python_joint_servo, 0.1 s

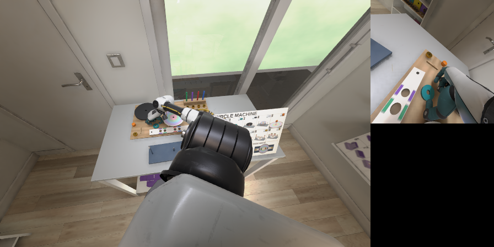R joints 6 43 74 72 -57 -51, 423 -477 830, 0 1 -100, 87 50 1, 30, tips 16 16 107, 16 78 108, 6 44 75, -10 40 66, -22 39 59. Torso joints 455. Base. Head -67 53. Camera 20 -74 1549, 23 -55 -80, -92 -39 0
arm.servo_j([0.096, 0.757, 1.288, 1.253, -0.998, -0.890])
arm.gripper.move(0.030)
arm.move_thumb(0.016, 0.016, 0.107)
arm.move_index(0.016, 0.078, 0.108)
arm.move_middle(0.006, 0.044, 0.075)
arm.move_ring(-0.010, 0.040, 0.066)
arm.move_little(-0.022, 0.039, 0.059)
torso.move(0.455)
base.move(0.000, 0.000, 0.000)
head.move(-1.170, 0.926)

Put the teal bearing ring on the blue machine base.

arm.servo_j([0.104, 0.739, 1.271, 1.224, -0.993, -0.891])
arm.move_middle(0.006, 0.044, 0.074)
arm.move_little(-0.021, 0.039, 0.059)
head.move(-1.169, 0.926)
